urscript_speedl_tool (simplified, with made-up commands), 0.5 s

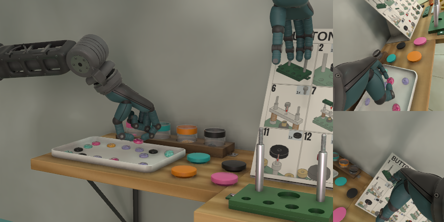R 228 61 957, 0 100 0, 49 0 87, 96, tips 15 -12 123, 21 106 124, 4 106 125, -13 107 122. L -65 262 1089, 0 100 -1, -93 0 -37, 7, tips 18 -31 106, 18 -62 108, 6 -44 64, -10 -42 57. Camera 312, 0 17 98, 100 0 0

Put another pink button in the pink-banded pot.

right: speedl(in_tool([0.000, 0.000, 0.000, 0.00, 0.00, 0.00]), a=5)
right: rq_move(0)
right: set_thumb([0.000, 0.000, 0.000])
right: set_index([0.000, 0.000, 0.000])
right: set_middle([0.000, 0.000, 0.000])
right: set_ring([0.000, 0.000, 0.000])
left: speedl(in_tool([-0.198, -0.057, -0.029, 0.05, -0.04, 0.06]), a=5)
left: rq_move(244)
left: set_thumb([0.000, 0.000, 0.000])
left: set_index([0.000, 0.000, 0.000])
left: set_middle([0.000, 0.000, 0.000])
left: set_ring([0.000, 0.000, 0.000])
